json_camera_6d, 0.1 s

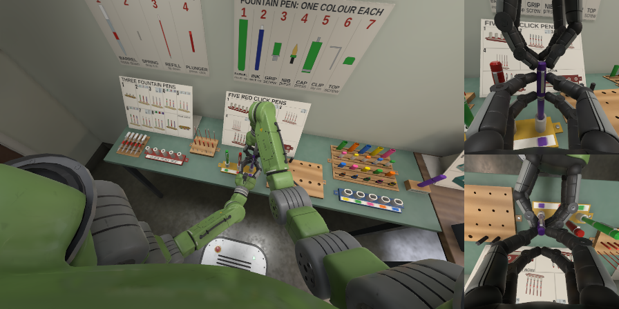R 103 -10 813, 0 52 86, -99 -12 7, 9, tips 18 -12 146, 18 13 146, -18 4 144, -18 -7 144. L 100 34 842, 36 -79 50, 93 31 -19, 11, tips 19 13 146, 18 -14 146, -18 -14 146, -18 13 145. Base. Camera 839, 0 -52 -86
{"right": {"position": [0.103, -0.010, 0.813], "rotation": [-0.142, 0.847, -0.513, -0.990, -0.121, 0.074], "gripper": 0.009, "thumb": [0.018, -0.012, 0.146], "index": [0.018, 0.013, 0.146], "middle": [-0.018, 0.004, 0.144], "ring": [-0.018, -0.007, 0.144]}, "left": {"position": [0.100, 0.034, 0.842], "rotation": [0.004, -0.532, -0.847, 0.932, 0.308, -0.189], "gripper": 0.011, "thumb": [0.019, 0.013, 0.146], "index": [0.018, -0.014, 0.146], "middle": [-0.018, -0.014, 0.146], "ring": [-0.018, 0.013, 0.145]}, "base": [0.000, 0.000, 0.000]}

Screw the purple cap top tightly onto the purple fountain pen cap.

{"right": {"position": [0.111, -0.007, 0.812], "rotation": [-0.576, 0.699, -0.424, -0.817, -0.492, 0.299], "gripper": 0.000, "thumb": [0.018, -0.003, 0.143], "index": [0.018, 0.000, 0.141], "middle": [-0.018, -0.003, 0.140], "ring": [-0.018, 0.001, 0.140]}, "left": {"position": [0.100, 0.034, 0.842], "rotation": [0.005, -0.532, -0.847, 0.932, 0.309, -0.189], "gripper": 0.000, "thumb": [0.019, 0.007, 0.144], "index": [0.018, -0.006, 0.143], "middle": [-0.018, -0.005, 0.143], "ring": [-0.018, 0.004, 0.142]}, "base": [0.000, 0.000, 0.000]}
